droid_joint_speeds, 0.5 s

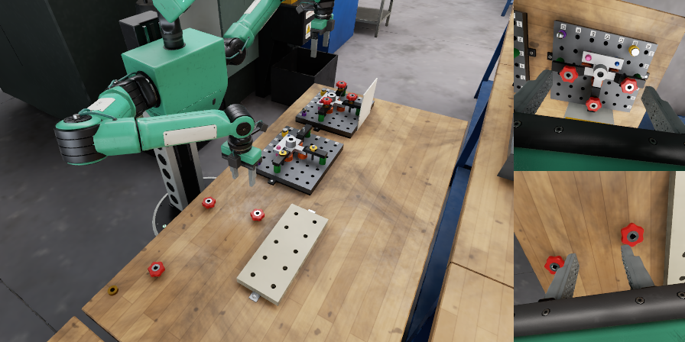R joints 113 42 -108 109 -74 82 -35, 543 -181 132, 0 0 -100, 99 14 0, 53. L joints 12 114 10 117 122 -98 39, 386 453 286, 0 -1 -100, -18 98 -1, 110. Torso joints 568. Base. Camera 1070 -684 824, -50 54 -67, 75 66 -4

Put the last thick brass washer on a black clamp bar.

[0.10, 0.57, -0.09, 0.13, -0.09, 0.14, -0.40, 0.52, 0.00, 0.00, 0.01, -0.01, 0.00, 0.00, 0.00, 0.00, -0.002, 0.000, 0.000, 0.000]
